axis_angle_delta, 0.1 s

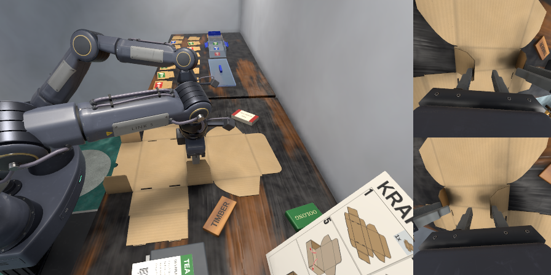R 614 -68 864, 0 34 -94, 0 -94 -34, 45. L 614 61 862, 0 -34 -94, -1 -94 34, 45. Base. Camera 598 -567 1307, 8 78 -61, 99 -12 -2

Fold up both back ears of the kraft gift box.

right position: -1.4 -2.7 1.5; rotation: -1.00 0.02 0.00 6.2
left position: -1.3 2.7 1.5; rotation: 1.00 0.04 0.00 6.1
base: 0.0 0.0 0.0
